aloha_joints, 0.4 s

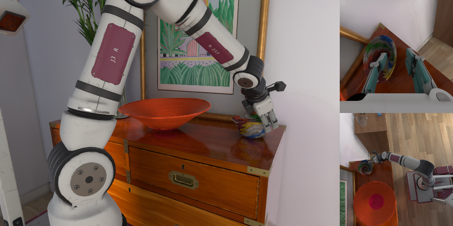R joints 24 17 -12 113 69 22 139, 828 -275 88, 70 -12 -71, -60 -63 -49, 48. Torso joints 379. Camera 25 -390 306, 82 52 -24, 53 -85 -3
[0.416, 0.288, -0.207, 1.970, 1.207, 0.379, 2.435, 0.40, 0.379]

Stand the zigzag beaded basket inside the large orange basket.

[0.441, 0.342, -0.154, 1.970, 1.342, 0.338, 2.305, 0.40, 0.379]
